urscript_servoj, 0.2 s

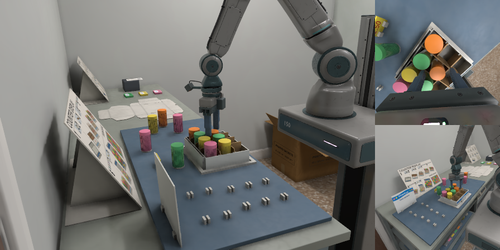R joints 30 29 8 128 -9 25 31, 419 -153 103, 0 1 -100, -72 -69 0, 62. Torso joints 613. Camera 827 777 467, -30 -90 -32, -94 34 -5
servoj([0.5305, 0.4977, 0.1425, 2.2272, -0.1496, 0.4288, 0.5371])
rq_move(110)
set_torso([0.613])

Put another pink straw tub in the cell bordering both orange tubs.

servoj([0.5847, 0.4535, 0.1604, 2.1877, -0.1306, 0.5133, 0.4792])
